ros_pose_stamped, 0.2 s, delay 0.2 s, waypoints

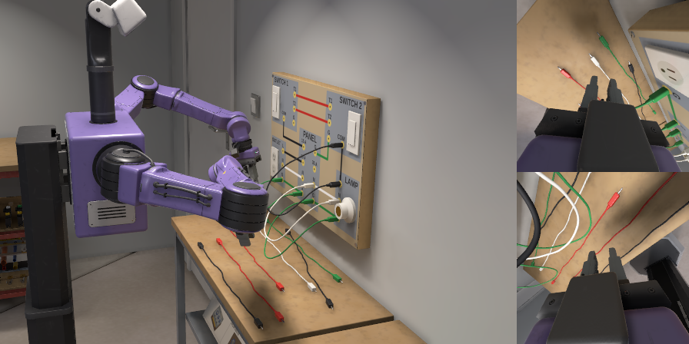R 405 -87 956, 32 15 -94, -57 -76 -32, 24. L 560 339 974, 21 -13 -97, 67 -70 23, 21. Camera -63 -1507 1563, 32 91 -27, 94 -33 2
right_pose: {position: {x: 0.4047, y: -0.0871, z: 0.9560}, orientation: {x: -0.928, y: 0.326, z: -0.126, w: 0.126}}
right_gripper: {position: 0.0238}
left_pose: {position: {x: 0.5599, y: 0.3386, z: 0.9738}, orientation: {x: 0.920, y: 0.373, z: 0.073, w: 0.098}}
left_gripper: {position: 0.0208}

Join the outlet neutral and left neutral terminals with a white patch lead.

right_pose: {position: {x: 0.4323, y: -0.1601, z: 0.9060}, orientation: {x: -0.850, y: 0.495, z: -0.015, w: 0.181}}
left_pose: {position: {x: 0.5536, y: 0.3514, z: 0.9338}, orientation: {x: 0.842, y: 0.519, z: -0.036, w: 0.140}}
